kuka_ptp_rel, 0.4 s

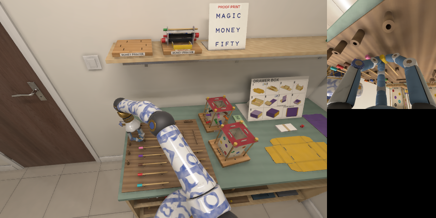R joints -23 70 28 49 -33 89 101, 524 275 846, -22 -32 -92, 60 -79 13, 6, tips 0 -9 146, 17 9 146, -5 2 146. Torso joints 534. Base. Head -2 43. Camera 23 149 1564, 73 -2 -68, -3 -100 0

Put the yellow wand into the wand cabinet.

PTP_REL {A1 0.02, A2 -1.15, A3 -0.01, A4 0.14, A5 0.40, A6 0.92, A7 -0.19}
GRIP(0.0)
